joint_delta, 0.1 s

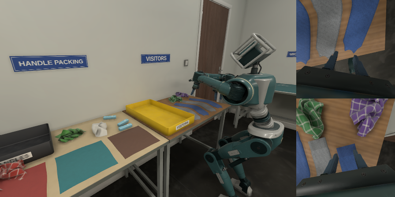R joints 87 32 -85 73 -98 75 17, 620 -163 855, 28 14 -95, 42 -91 -1, 47. L joints 102 -6 -93 98 -79 84 76, 299 -118 878, -1 0 -100, -47 -88 0, 47. Torso joints 278. Base. Camera -257 1186 1287, 75 -59 -30, -62 -78 -2

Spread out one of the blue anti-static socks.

R488498496496493487499498 L475455475453478480493498
